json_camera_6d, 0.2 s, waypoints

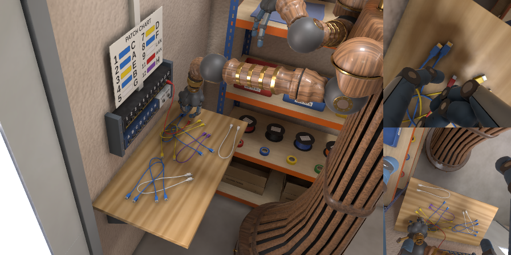R 349 -379 1456, 8 87 49, -71 40 -58, 195, tips 0 -110 179, 109 0 179, 0 109 179, -109 0 179. L -19 -78 1889, -15 64 75, 61 -54 58, 0, tips 0 -21 146, 19 0 179, 0 24 105, -19 0 179. Base. Camera 1254, 5 -75 -66
{"right": {"position": [0.349, -0.379, 1.456], "rotation": [0.702, 0.300, -0.646, -0.708, 0.398, -0.583], "gripper": 0.195, "thumb": [0.000, -0.110, 0.179], "index": [0.109, 0.000, 0.179], "middle": [0.000, 0.109, 0.179], "ring": [-0.109, 0.000, 0.179]}, "left": {"position": [-0.019, -0.078, 1.889], "rotation": [-0.781, -0.544, 0.306, 0.606, -0.542, 0.582], "gripper": 0.000, "thumb": [0.000, -0.021, 0.146], "index": [0.019, 0.000, 0.179], "middle": [0.000, 0.024, 0.105], "ring": [-0.019, 0.000, 0.179]}, "base": [0.000, 0.000, 0.000]}

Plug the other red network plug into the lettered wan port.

{"right": {"position": [0.349, -0.379, 1.456], "rotation": [0.700, 0.299, -0.648, -0.709, 0.396, -0.583], "gripper": 0.195, "thumb": [0.000, -0.110, 0.179], "index": [0.109, 0.000, 0.179], "middle": [0.000, 0.109, 0.179], "ring": [-0.109, 0.000, 0.179]}, "left": {"position": [-0.015, -0.060, 1.892], "rotation": [-0.867, -0.461, 0.190, 0.469, -0.623, 0.626], "gripper": 0.000, "thumb": [0.000, -0.026, 0.141], "index": [0.019, 0.001, 0.179], "middle": [0.000, 0.026, 0.112], "ring": [-0.019, 0.000, 0.179]}, "base": [0.000, 0.000, 0.000]}
